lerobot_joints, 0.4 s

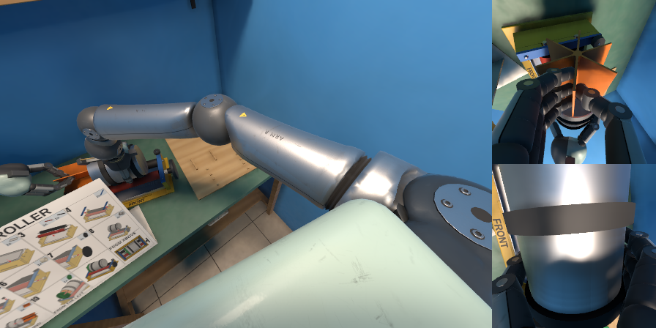R joints 84 -16 -96 47 -58 -22 148, 682 198 972, 50 18 -85, 87 -5 50, 113, tips 0 -67 146, 23 64 147, 0 64 147, -23 70 147. L joints 83 58 -87 70 -58 23 -86, 672 369 1006, 33 -50 -80, 90 -9 42, 0, tips 0 9 144, 23 -7 146, 0 -6 146, -23 -6 146. Torso joints 801. Base. Head -27 54. Camera 122 -28 1518, 53 -27 -81, -45 -89 0
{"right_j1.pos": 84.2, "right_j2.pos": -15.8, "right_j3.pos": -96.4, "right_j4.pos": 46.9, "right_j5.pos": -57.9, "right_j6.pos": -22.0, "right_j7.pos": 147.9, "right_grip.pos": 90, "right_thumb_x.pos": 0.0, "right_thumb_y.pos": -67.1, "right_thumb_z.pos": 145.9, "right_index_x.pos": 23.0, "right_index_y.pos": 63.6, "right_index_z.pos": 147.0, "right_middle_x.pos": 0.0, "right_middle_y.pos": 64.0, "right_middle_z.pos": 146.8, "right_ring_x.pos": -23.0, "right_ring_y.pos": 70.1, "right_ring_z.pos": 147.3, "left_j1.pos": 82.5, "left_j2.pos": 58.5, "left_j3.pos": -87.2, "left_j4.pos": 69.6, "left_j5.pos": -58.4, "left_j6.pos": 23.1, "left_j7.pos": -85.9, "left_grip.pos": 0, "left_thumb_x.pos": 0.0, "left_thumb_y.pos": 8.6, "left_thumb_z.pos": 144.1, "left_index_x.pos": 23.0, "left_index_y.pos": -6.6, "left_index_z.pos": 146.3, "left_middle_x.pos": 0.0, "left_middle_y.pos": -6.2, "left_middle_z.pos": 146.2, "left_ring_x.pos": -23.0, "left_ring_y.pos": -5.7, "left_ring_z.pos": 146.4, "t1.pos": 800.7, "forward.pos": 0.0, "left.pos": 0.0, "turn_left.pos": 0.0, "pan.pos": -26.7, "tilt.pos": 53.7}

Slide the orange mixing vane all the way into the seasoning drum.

{"right_j1.pos": 84.1, "right_j2.pos": -15.5, "right_j3.pos": -96.3, "right_j4.pos": 47.2, "right_j5.pos": -57.5, "right_j6.pos": -22.0, "right_j7.pos": 147.9, "right_grip.pos": 78, "right_thumb_x.pos": 0.0, "right_thumb_y.pos": -24.7, "right_thumb_z.pos": 147.0, "right_index_x.pos": 23.0, "right_index_y.pos": 38.4, "right_index_z.pos": 149.1, "right_middle_x.pos": 0.0, "right_middle_y.pos": 36.9, "right_middle_z.pos": 149.9, "right_ring_x.pos": -23.0, "right_ring_y.pos": 59.1, "right_ring_z.pos": 151.3, "left_j1.pos": 81.0, "left_j2.pos": 57.7, "left_j3.pos": -85.3, "left_j4.pos": 75.5, "left_j5.pos": -56.9, "left_j6.pos": 19.0, "left_j7.pos": -80.9, "left_grip.pos": 0, "left_thumb_x.pos": 0.0, "left_thumb_y.pos": -14.3, "left_thumb_z.pos": 130.9, "left_index_x.pos": 23.0, "left_index_y.pos": 5.2, "left_index_z.pos": 140.3, "left_middle_x.pos": 0.0, "left_middle_y.pos": 5.8, "left_middle_z.pos": 140.9, "left_ring_x.pos": -23.0, "left_ring_y.pos": 10.1, "left_ring_z.pos": 138.5, "t1.pos": 800.6, "forward.pos": 0.0, "left.pos": -0.1, "turn_left.pos": 0.0, "pan.pos": -26.7, "tilt.pos": 53.7}
